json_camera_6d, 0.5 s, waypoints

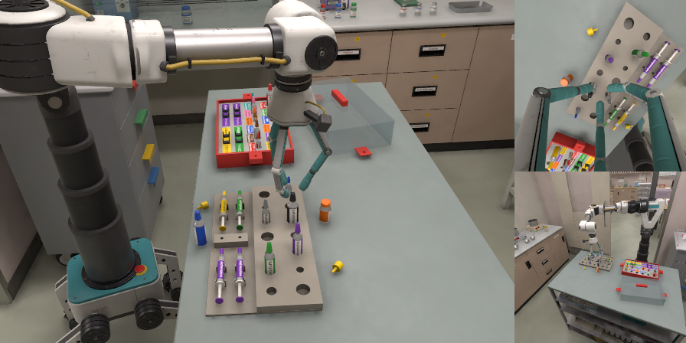R 63 27 828, 3 82 58, -100 4 -2, 29, tips 0 -21 199, 18 11 199, -18 10 199. Base. Camera 629, -4 -82 -57
{"arm": {"position": [0.063, 0.027, 0.828], "rotation": [0.038, 0.576, -0.817, -0.999, 0.044, -0.015], "gripper": 0.029, "thumb": [0.000, -0.021, 0.199], "index": [0.018, 0.011, 0.199], "middle": [-0.018, 0.010, 0.199]}, "base": [0.000, 0.000, 0.000]}

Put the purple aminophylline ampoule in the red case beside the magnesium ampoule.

{"arm": {"position": [0.072, 0.080, 0.797], "rotation": [0.038, 0.566, -0.823, -0.999, 0.044, -0.016], "gripper": 0.029, "thumb": [0.000, -0.020, 0.199], "index": [0.018, 0.010, 0.199], "middle": [-0.018, 0.010, 0.199]}, "base": [0.000, 0.000, 0.000]}
